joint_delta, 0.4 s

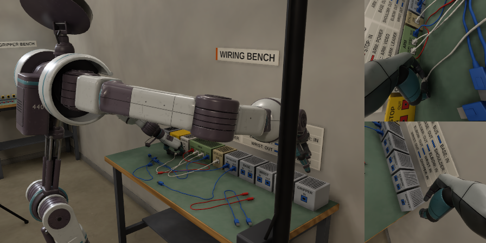R joints 89 71 -92 83 80 -35 -25, 762 -582 204, 22 -33 -92, 83 56 0, 14, tips 22 34 153, 23 82 155, 9 54 93. L joints 89 50 -120 96 7 -29 47, 732 269 4, 44 33 -83, -62 79 -2, 1, tips 25 -43 132, 27 -74 134, 9 -54 89. Torso joints 558. Base. Camera -370 -1276 739, 58 77 -27, 80 -60 -2

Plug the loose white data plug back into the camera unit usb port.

R500500500500500500500501t501500500i500500500m500500500 L518506493514519496486499t501495498i501506497m500500493
